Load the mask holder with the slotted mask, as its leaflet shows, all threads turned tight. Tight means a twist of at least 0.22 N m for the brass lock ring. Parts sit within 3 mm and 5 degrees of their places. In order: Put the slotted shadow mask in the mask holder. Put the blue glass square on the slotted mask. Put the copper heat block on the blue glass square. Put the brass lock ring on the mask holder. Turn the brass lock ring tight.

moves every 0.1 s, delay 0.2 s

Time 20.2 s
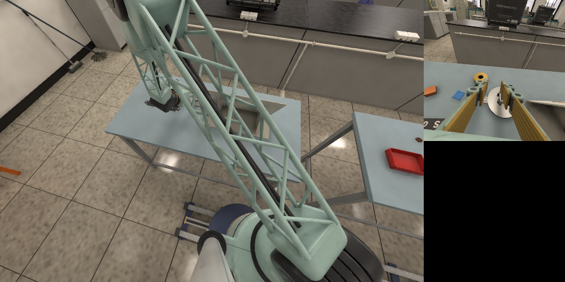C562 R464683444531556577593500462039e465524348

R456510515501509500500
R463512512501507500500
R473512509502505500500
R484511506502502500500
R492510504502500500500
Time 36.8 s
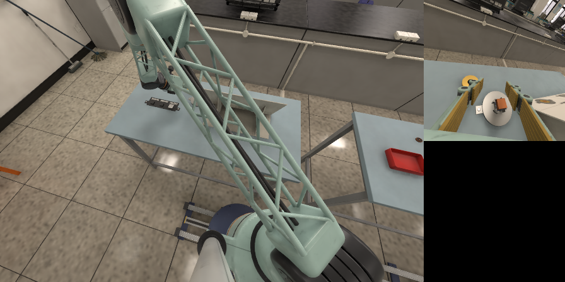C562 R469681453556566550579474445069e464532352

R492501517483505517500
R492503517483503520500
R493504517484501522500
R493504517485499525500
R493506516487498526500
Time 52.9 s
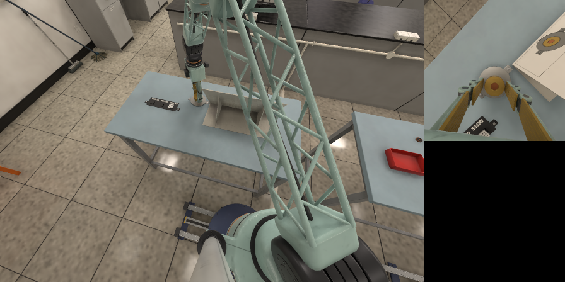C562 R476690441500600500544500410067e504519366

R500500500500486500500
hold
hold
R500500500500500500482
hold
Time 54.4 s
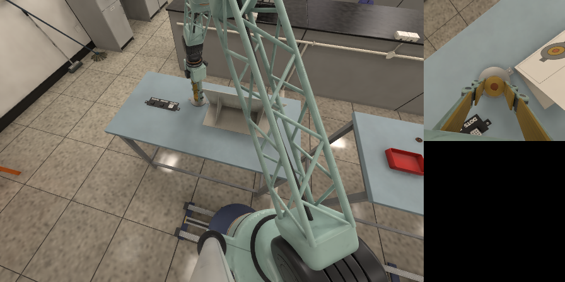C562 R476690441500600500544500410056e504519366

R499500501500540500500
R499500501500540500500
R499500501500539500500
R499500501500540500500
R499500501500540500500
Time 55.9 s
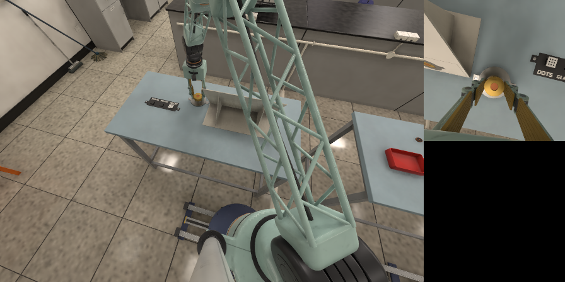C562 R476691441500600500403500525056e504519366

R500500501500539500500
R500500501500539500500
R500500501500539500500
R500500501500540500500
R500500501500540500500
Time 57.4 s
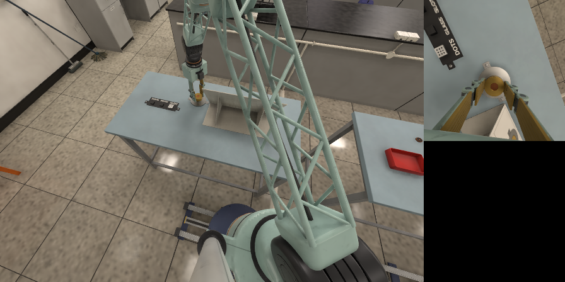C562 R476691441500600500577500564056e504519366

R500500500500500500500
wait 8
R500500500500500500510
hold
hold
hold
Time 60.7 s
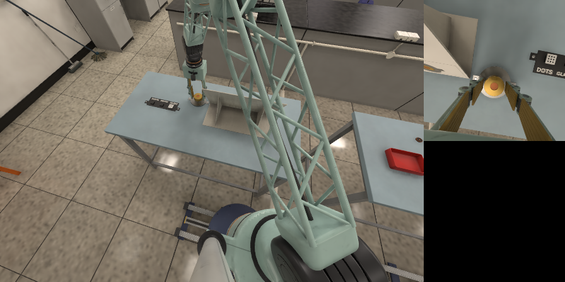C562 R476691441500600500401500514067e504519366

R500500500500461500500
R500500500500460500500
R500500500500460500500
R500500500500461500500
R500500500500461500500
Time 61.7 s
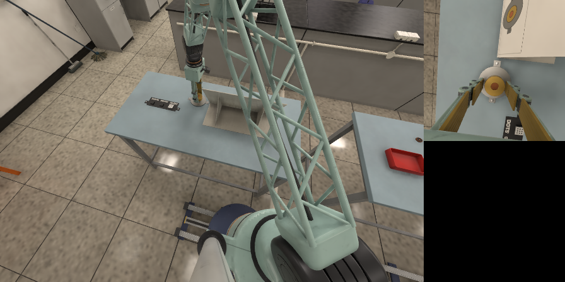C562 R476691441500600500480500402067e504519366

R500500499500460500500
R500500500500461500500
R500500500500465500500
R500500500500471500500
R500500500500483500500
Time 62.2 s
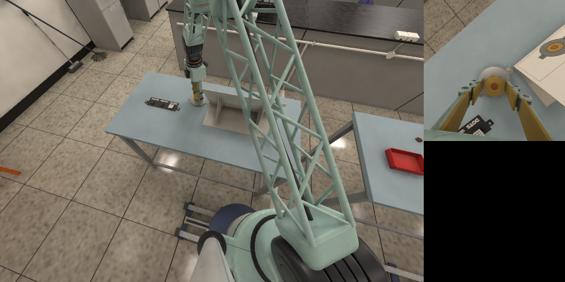C562 R476691441500600500553500415067e504519366

R500500500500494500500
hold
hold
R500500500500501500483
hold
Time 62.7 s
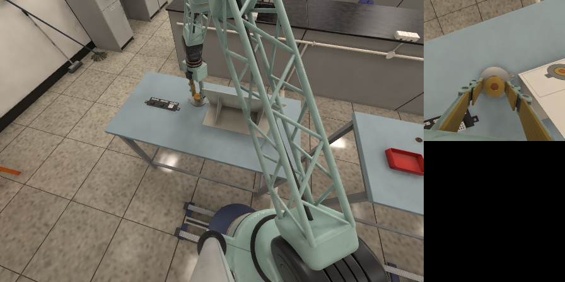C562 R476690441500600500575500433067e504519366

hold
hold
hold
R500500501500509500500
R500500501500520500490
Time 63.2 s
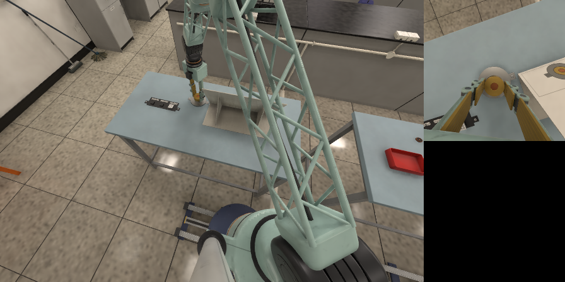C562 R476690441500600500574500433057e504519366

R500500501501530500500
R499500501501537500500
R499500501500539500500
R500500501500539501500
R500500501500540501500
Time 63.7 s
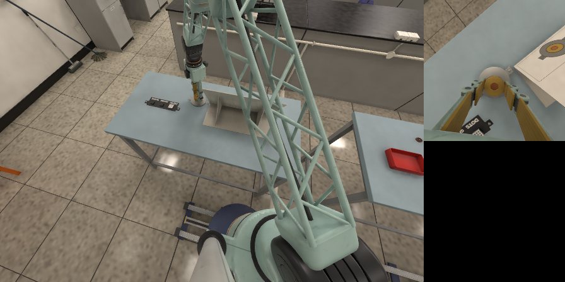C562 R476690441501600500540500408057e504519366

R500500501500540500500
R499500501500540500500
R499500501500540500500
R499500501501540500500
R500500501501540500500
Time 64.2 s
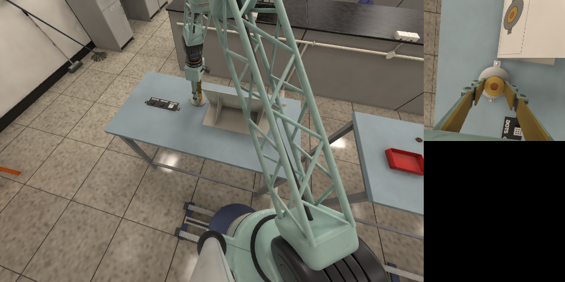C562 R476691441500600500467500406057e504519366

R500500501501539500500
R500500501501539500500
R499500501501540500500
R499500501500540500500
R499500501500540500500
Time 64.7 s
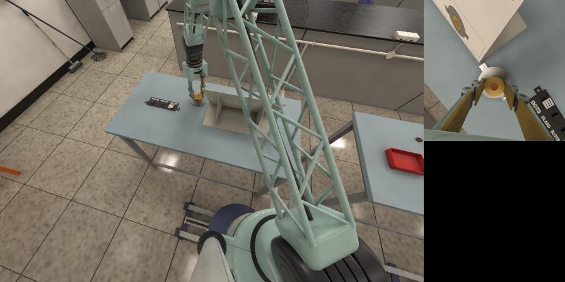C562 R476691441500600500411500454057e504519366

R500500501500540500500
R500500501501540500500
R500500501501539499500
R499500501500539500500
R499500501500540500500
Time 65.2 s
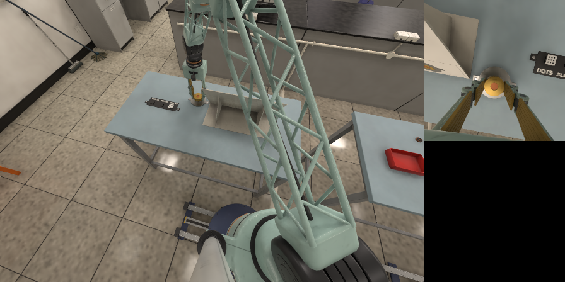C562 R476691441500600500404500528057e504519366

R500500501500540500500
R500500501500540500500
R500500501500539500500
R500500501500539500500
R499500501500540500500
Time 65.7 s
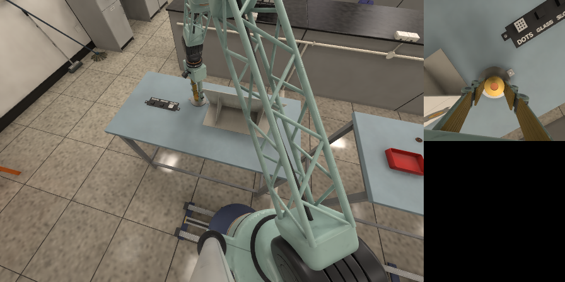C562 R476691441500600500450500586057e504519366

R500500501500540500500
R500500501500539501500
R500500501500539501500
R500500501500540500500
R500500501500539500500
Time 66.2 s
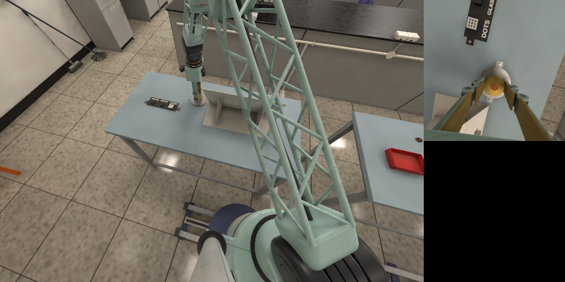C562 R476691441500600500522500597057e504519366

R500500501500533500500
R500500501501526501500
R500500501500514500500
R500500501500504500500
hold
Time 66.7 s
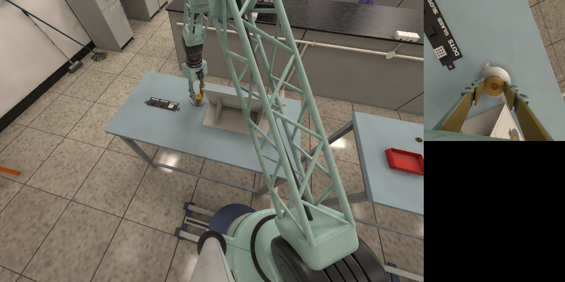C562 R476691441500600500577500563057e504519366

hold
R500500501501500501510
hold
hold
hold
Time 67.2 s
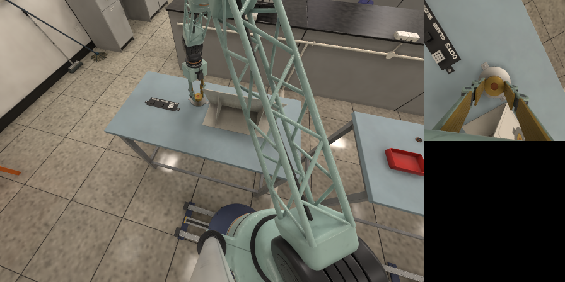C562 R476691441500600500580500560057e504519366

R500500499500497500500
R500500500500487500500
R500500500500476500500
R500500500500468500500
R500500500500463500500
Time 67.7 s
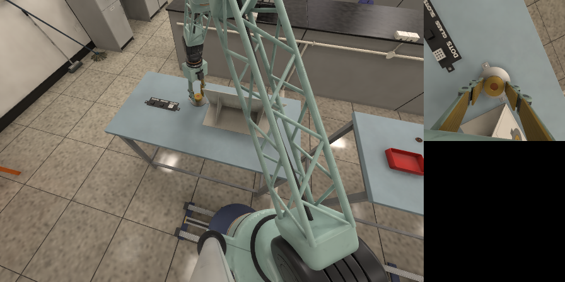C562 R476691441500600500575500567067e504519366

R500500500500461500500
R500500500500461500500
R500500500500460500500
R500500500500460500500
R500500500500461500500
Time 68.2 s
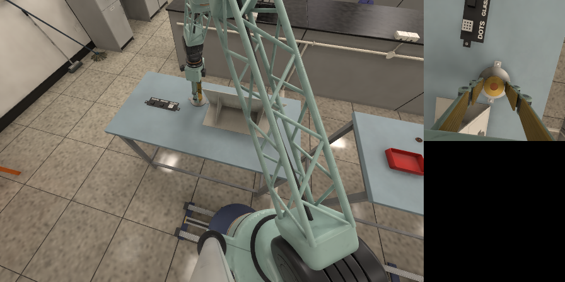C562 R476691441500600500515500599067e504519366

R500500500500461500500
R500500500500461500500
R500500500500461500500
R500500500500461500500
R500500500500461500500
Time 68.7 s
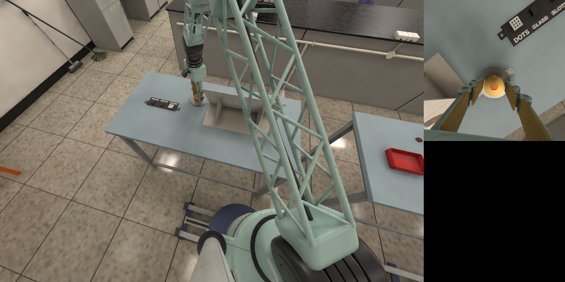C562 R476691441500600500443500582067e504519366

R500500500500461500500
R500500500500461500500
R500500500500460500500
R500500500500460500500
R500500500500461500500
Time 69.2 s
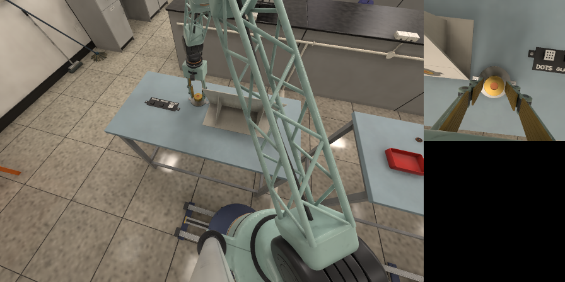C562 R476691441500600500402500521067e504519366

R500500500500461500500
R500500500500461500500
R500500500500461500500
R500500500500461500500
R500500499500461500500
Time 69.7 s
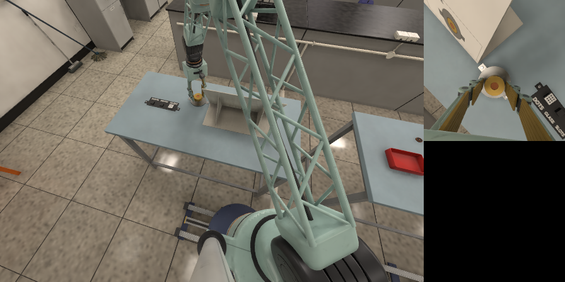C562 R476691441500600500415500448067e504519366

R500500499500461500500
R500500500500461500500
R500500501500461500500
R500500500500460500500
R500500500500460500500
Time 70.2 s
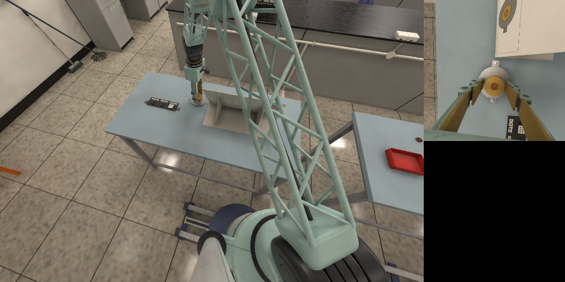C562 R476691441500600500473500404067e504519366

R500500500500461500500
R500500500500461500500
R500500500500463500500
R500500500500469500500
R500500500500478500500
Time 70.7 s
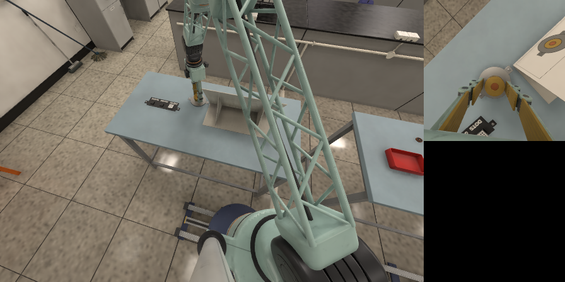C562 R476691441500600500547500412067e504519366

R500500500500489500500
hold
hold
R500500500500501500482
hold
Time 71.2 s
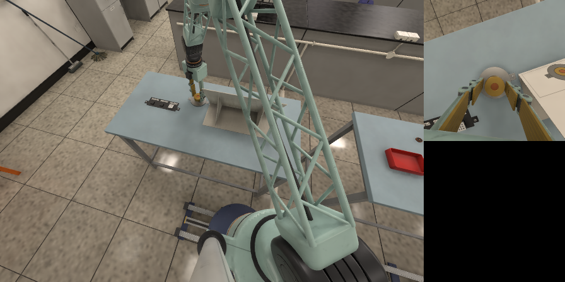C562 R476691441500600500575500433067e504519366

hold
hold
hold
hold
R499500500500501500491
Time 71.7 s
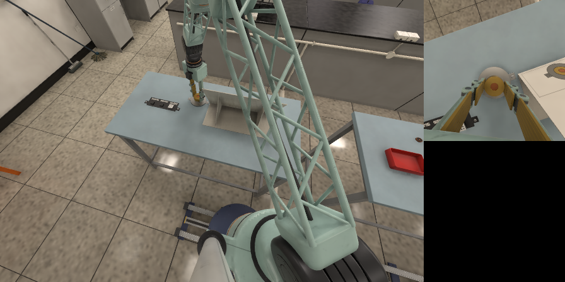C562 R476691441500600500574499433057e504519366

R499500500501510500500
R499500500501521500500
R499500500500530501500
R499500501500537501500
R499500501500541501500
R499500501501541500500
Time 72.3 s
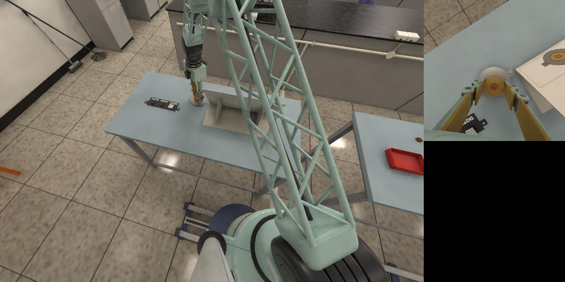C562 R476691441501600500553499415056e504519366

R499500501501541500500
R499500501501542500500
R499500501501541500500
R499500501501541500500
R499500501501541500500
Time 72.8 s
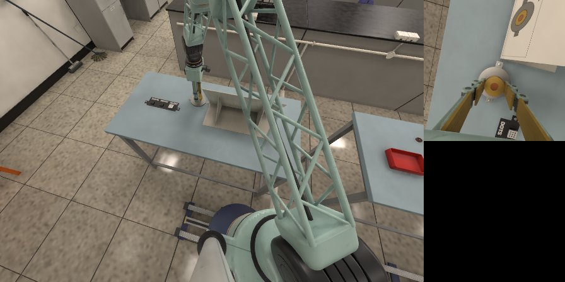C562 R476691441500600499478500402056e504519366

R499500501501541500500
R499500501501541500500
R499500501501542500500
R499500501501542500500
R499500501501541500500
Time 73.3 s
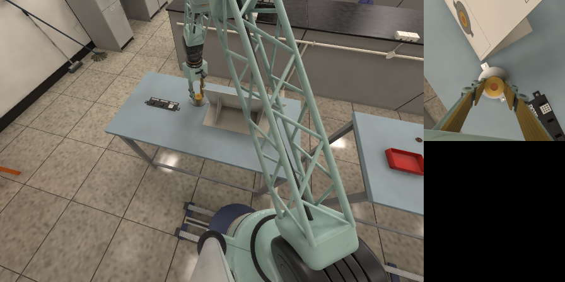C562 R476691441500600499416500446056e504519366

R499500501501541499500
R499500501500541499500
R499500502500541500500
R500500502500541500500
R500500501500541500500
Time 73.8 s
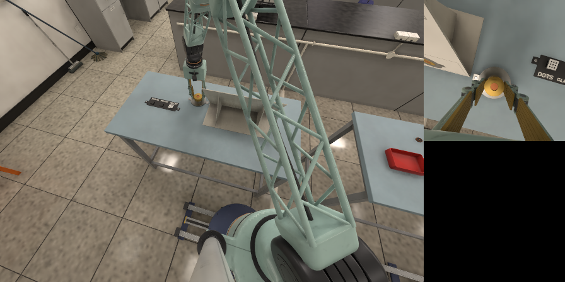C562 R476691441500600500402500521056e504519366

R500500501500541500500
R500500501500535500500
R500500501500528500500
R500500501500516500500
hold
